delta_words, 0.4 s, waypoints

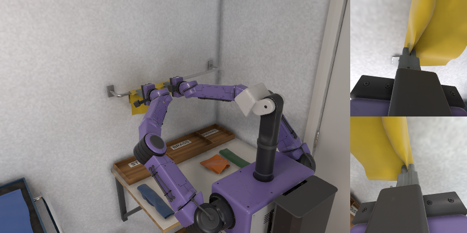R -60 547 1449, -57 17 81, -10 -98 14, 3. L -191 546 1356, -57 18 80, 10 98 -14, 3. Base. Camera 1001, -1 45 89, 100 3 0

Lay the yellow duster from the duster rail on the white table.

R right 2 up 4 near 4 tipnear 1 tipright 1 close 3 L right 2 up 4 near 3 tipnear 1 tipright 1 close 3 B500500500
